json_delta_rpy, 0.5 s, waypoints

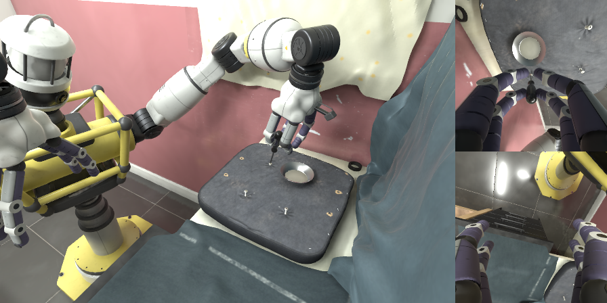R 479 -83 218, 0 0 -100, -58 81 0, 202, tips 29 -117 235, 29 116 235, -29 116 235, -29 -116 235. L 692 580 210, -21 13 -97, 7 -99 -15, 11, tips 29 19 235, 29 -18 235, -29 -22 235, -29 24 235. Camera 1106 -32 672, -62 53 -58, 65 76 0

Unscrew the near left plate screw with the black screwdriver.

{"right": {"position": {"x": -0.1, "y": 0.0, "z": -0.2}, "index": {"index_x": 0.0, "index_y": -0.1, "index_z": 0.0}, "middle": {"middle_x": 0.0, "middle_y": -0.1, "middle_z": 0.0}, "ring": {"ring_x": 0.0, "ring_y": 0.1, "ring_z": 0.0}}, "left": {"position": {"x": -11.2, "y": -24.2, "z": -1.0}, "rotation": {"roll": -14.7, "pitch": 0.6, "yaw": -54.3}, "thumb": {"thumb_x": 0.0, "thumb_y": 0.4, "thumb_z": -0.5}, "index": {"index_x": 0.0, "index_y": -0.2, "index_z": 0.1}, "middle": {"middle_x": 0.0, "middle_y": 47.9, "middle_z": -25.8}, "ring": {"ring_x": 0.0, "ring_y": -49.7, "ring_z": -26.3}}}
